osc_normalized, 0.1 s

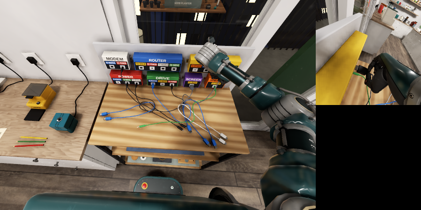R 615 -290 169, 25 -9 -96, -13 -99 6, 0, tips 16 38 107, 19 52 109, 7 46 62, -10 43 55, -22 42 51. Base. Head 3 57. Camera 123 -1 666, 54 3 -84, 5 -100 0

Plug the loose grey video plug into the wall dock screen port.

[-0.011, 0.000, 0.006, 0.002, -0.011, 0.001, 0.99, 0.000, 0.000, 0.000, 0.000, 0.000, 0.000, 0.000, 0.000, 0.000, 0.000, 0.000, 0.000, 0.000, 0.000, 0.000, 0.000, 0.000, 0.000, 0.000, 0.000]
